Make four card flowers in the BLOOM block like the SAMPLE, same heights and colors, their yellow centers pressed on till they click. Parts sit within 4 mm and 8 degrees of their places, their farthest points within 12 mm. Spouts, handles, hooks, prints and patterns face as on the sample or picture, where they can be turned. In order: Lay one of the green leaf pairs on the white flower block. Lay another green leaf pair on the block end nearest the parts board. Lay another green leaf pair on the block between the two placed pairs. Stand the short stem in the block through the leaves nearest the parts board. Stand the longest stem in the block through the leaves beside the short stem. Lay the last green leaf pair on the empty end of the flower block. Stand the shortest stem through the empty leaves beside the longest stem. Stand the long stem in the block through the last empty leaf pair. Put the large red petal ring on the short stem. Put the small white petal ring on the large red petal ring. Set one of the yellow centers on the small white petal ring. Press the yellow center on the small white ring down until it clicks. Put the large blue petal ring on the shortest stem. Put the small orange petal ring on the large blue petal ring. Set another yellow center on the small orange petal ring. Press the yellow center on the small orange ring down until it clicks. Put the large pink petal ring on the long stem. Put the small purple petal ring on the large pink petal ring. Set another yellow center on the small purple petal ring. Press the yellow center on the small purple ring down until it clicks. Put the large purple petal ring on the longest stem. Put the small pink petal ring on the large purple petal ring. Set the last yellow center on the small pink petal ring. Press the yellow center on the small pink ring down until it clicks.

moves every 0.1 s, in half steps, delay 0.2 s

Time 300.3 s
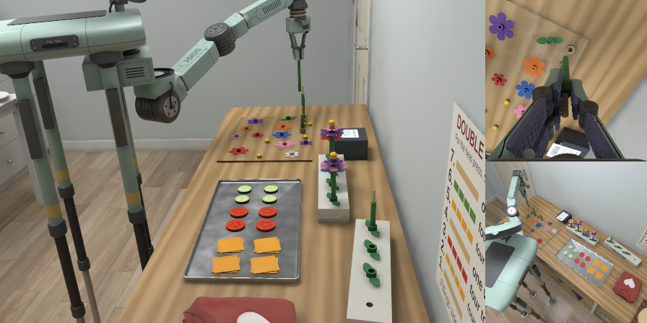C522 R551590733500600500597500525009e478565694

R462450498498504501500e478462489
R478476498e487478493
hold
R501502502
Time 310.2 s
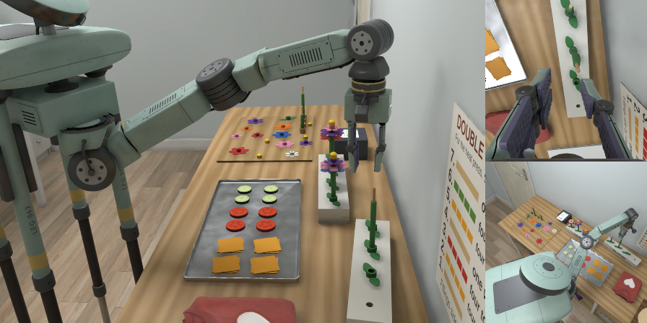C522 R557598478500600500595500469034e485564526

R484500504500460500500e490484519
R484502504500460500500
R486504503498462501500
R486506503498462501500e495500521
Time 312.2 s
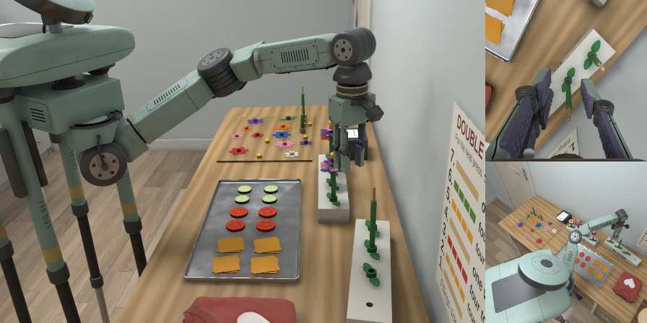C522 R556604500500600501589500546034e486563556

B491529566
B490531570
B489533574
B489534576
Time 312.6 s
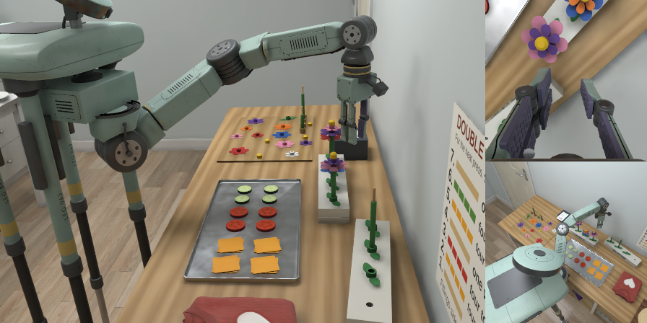C522 R566604540500600500581500559034e488563582

B489535579
B489535580
B488534579
B489533576
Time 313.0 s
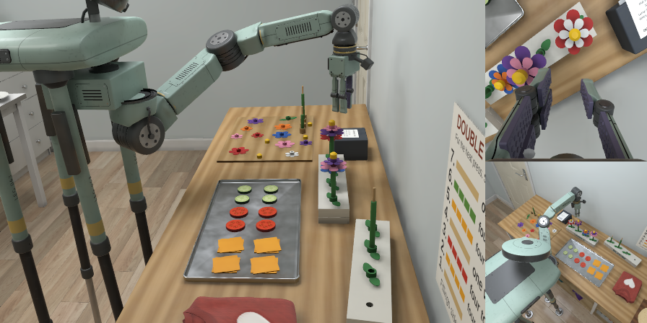C522 R568604609500600500563500578034e481563635

B490532573
B491531569
B491528562
B492524555
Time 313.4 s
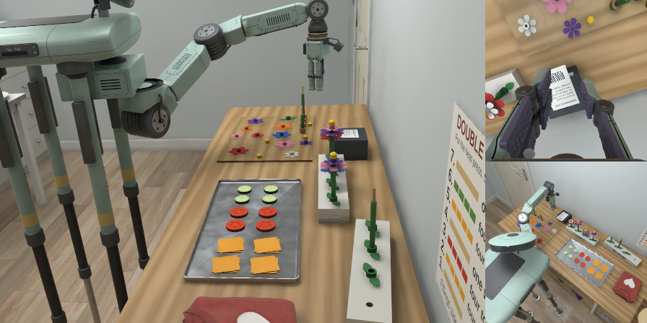C522 R558604662500600500546500589034e470563665

R499498498500500500500 B494521548
B495517540
B496514530
B498509520
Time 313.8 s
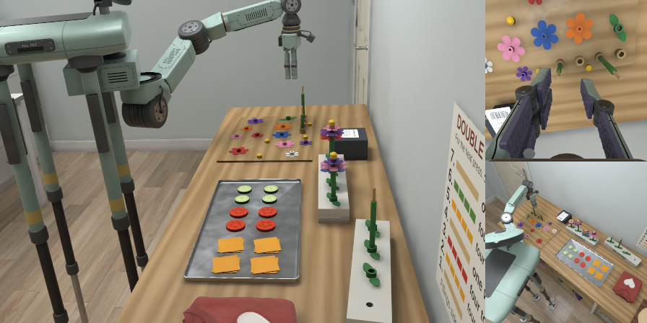C522 R539604708500600500529501596034e451564696

B499504510
hold
hold
hold
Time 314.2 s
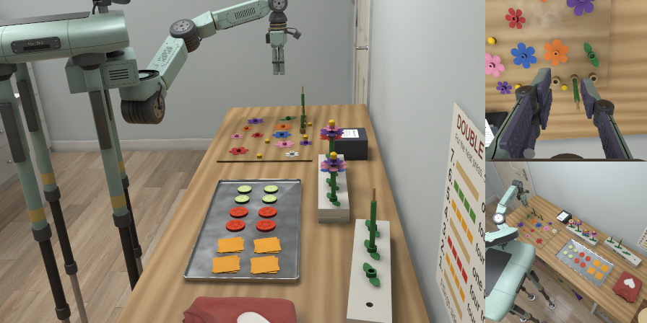C522 R532604720500600499524501597034e447564702

hold
hold
hold
R508514514500488500500
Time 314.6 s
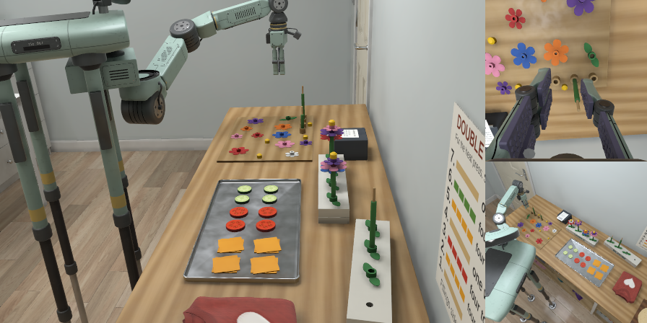C522 R533604720500600500524500597034e447564702

R514532529500474500500
R518546538500466500500
R518548538500462500500
R517554536500462500500
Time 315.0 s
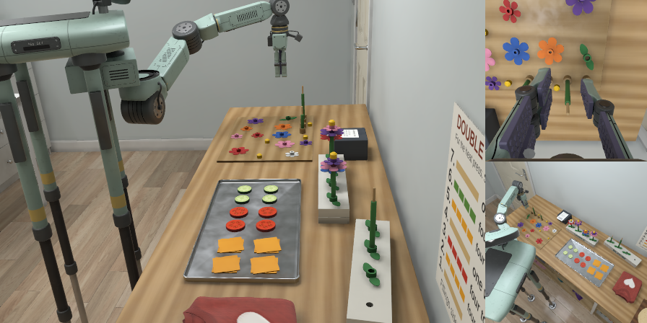C522 R535608724500600499512501599034e449565702

R516568537500460500500
R516586534502464499500
R516602533502468499500
R510608522502480499500
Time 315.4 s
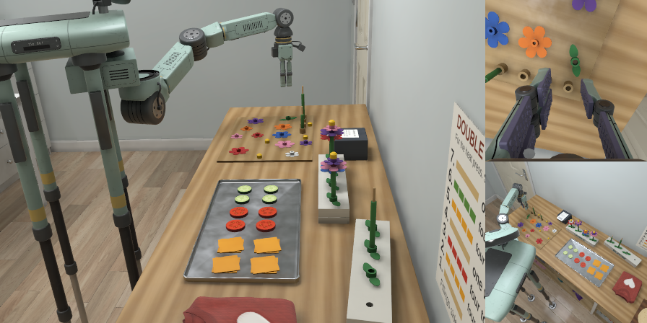C522 R539624732500600499480501598034e454574704

R506606511
R502586504
R501560502
R500532500
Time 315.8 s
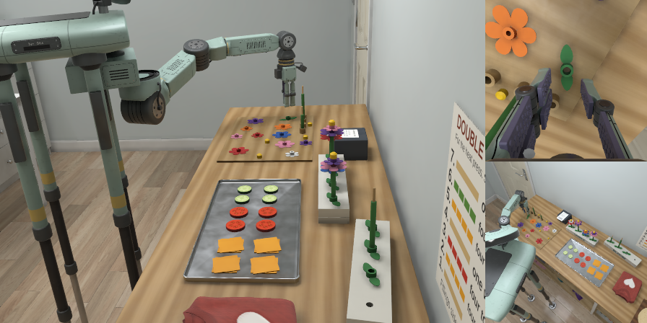C522 R540645735500600500472500596034e455584707

hold
hold
hold
hold
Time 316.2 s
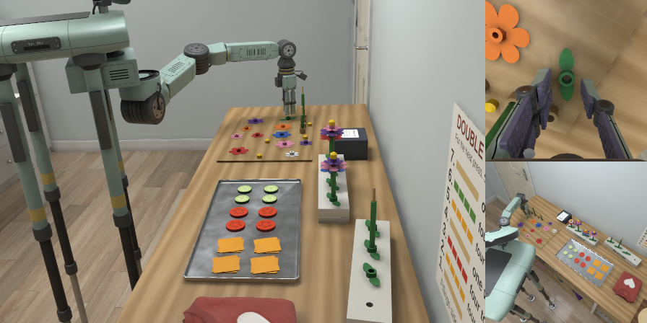C522 R540649735500600500472500596034e454586707

R499514503
R499530503
R499534503
R500526500
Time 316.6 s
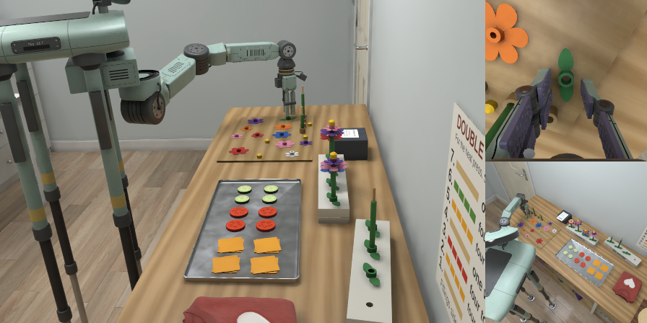C522 R540651736500600500472500596034e454586707

R499514498
hold
R500500500
R500500500500500500480
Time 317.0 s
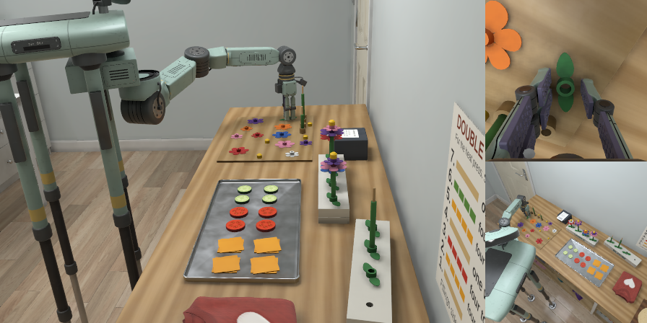C522 R540656736500600500472500596034e454589708

hold
hold
hold
hold
hold
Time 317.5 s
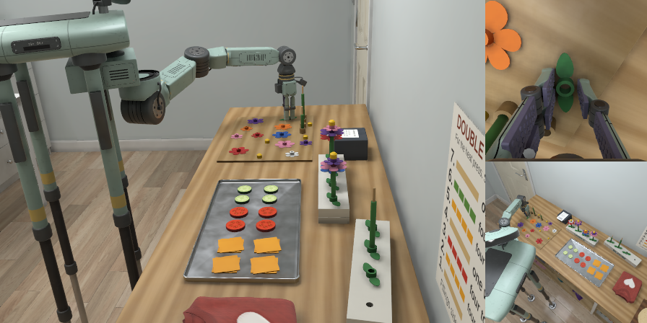C522 R540656736500600500472500596019e454589708

hold
R500500500500500500494
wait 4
R500472500
R500440500
R500412500
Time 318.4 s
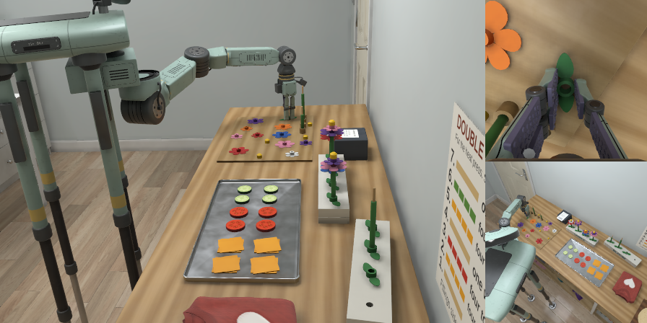C522 R540656736500600500472500596019e454589708

R497400499
R493394495498504501500
R484398491498510501500
R474398487500520500500
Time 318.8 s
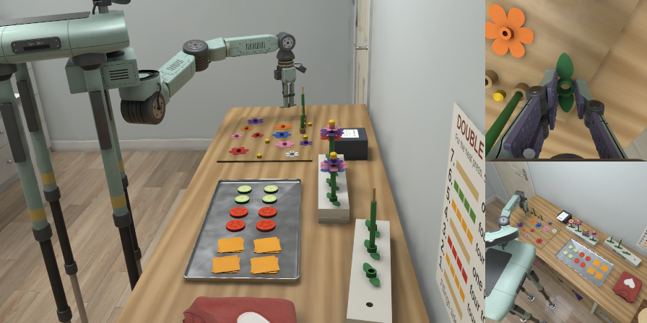C522 R540639736500600500472500596019e454581706

R467404482500528500500
R461414478498534501500
R458426477499536503500
R455438477501536502500
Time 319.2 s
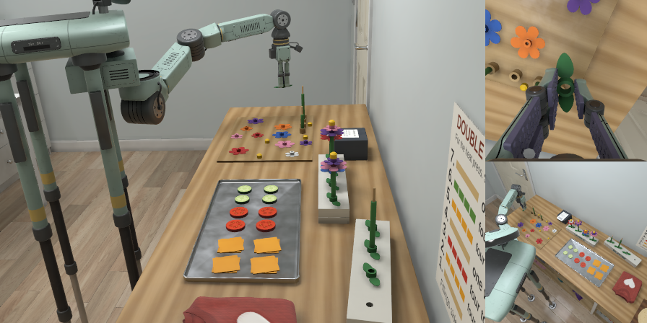C522 R534615732501600500488500599019e448569704

R460448476498534501500
R463456479498530501500
R471466484498522501500
R482480492500512500500
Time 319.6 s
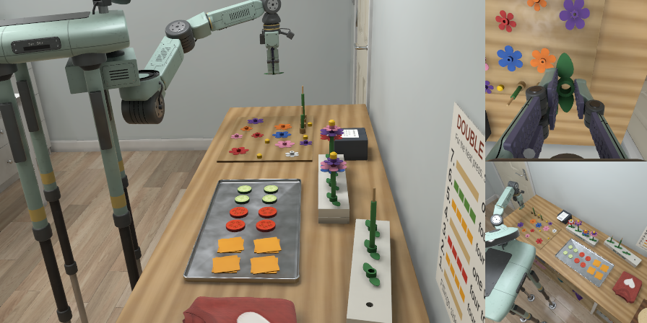C522 R526604728500600500511500599019e441564704

R494494497
hold
hold
hold
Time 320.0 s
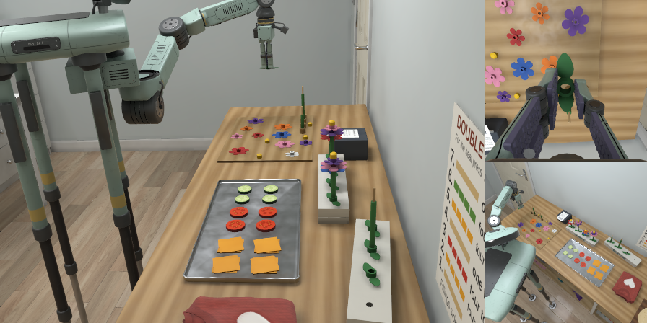C522 R521599725500600500522500598019e437561704

hold
B500498497
B502494488
B503488476
B505481463
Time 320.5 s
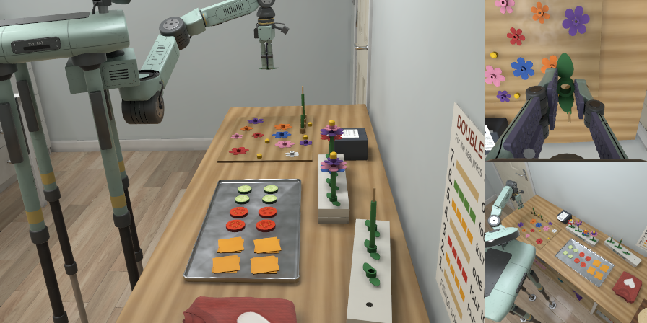C522 R522599724500600500522500597019e439561702

B506474451
B507469442
B508465434
B508463428
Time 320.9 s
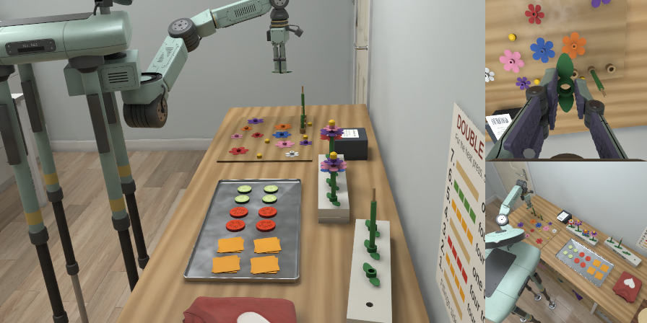C522 R538599696500600500534500594019e454561681

B508461425
B508461426
B508462428
B507464430
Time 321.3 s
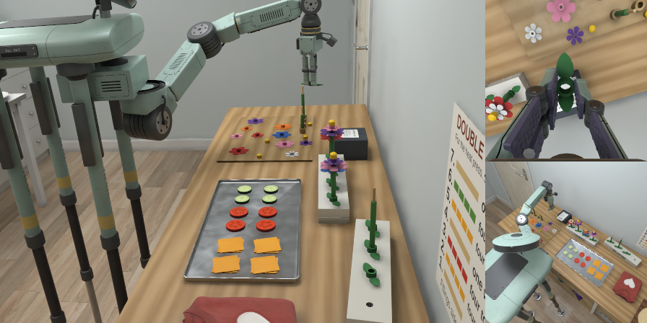C522 R557599648500600500551500586019e469561653

B507468437
B506472446
B505477455
B504483467
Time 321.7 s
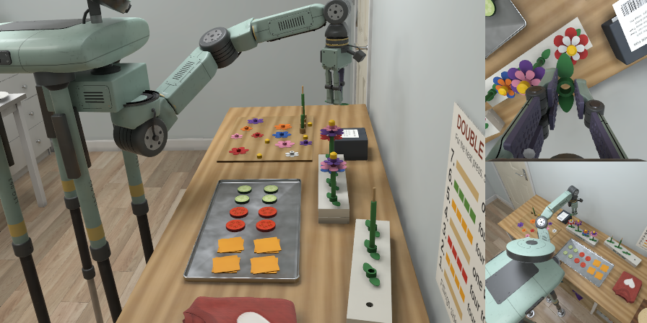C522 R565599587500600500569500573019e483561608

B503490480
hold
B500499499
B500499498
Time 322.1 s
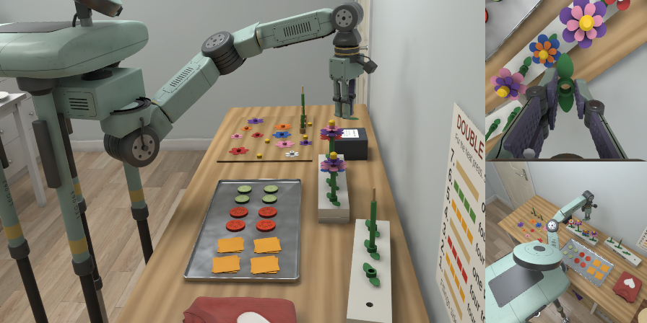C522 R565599564500600501575500566019e484561596

B501498496
B501497494
B501496492
B501495490
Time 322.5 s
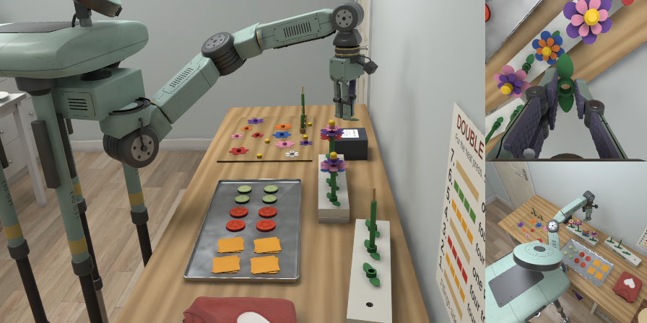C522 R565599562500600500575500566019e484561595

B502494489
B502493488
B502493487
B502493486
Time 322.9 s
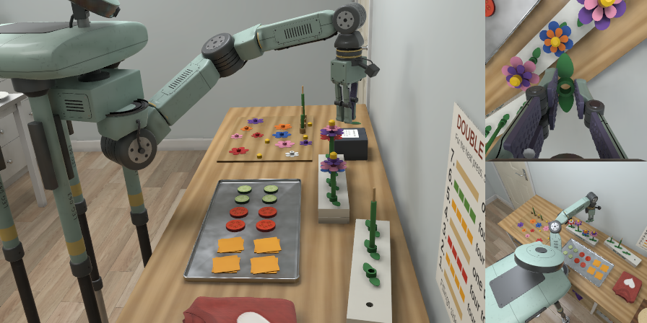C522 R565599554500600500577500564019e485561588

B502492484
B502492484
B502491483
B502491483
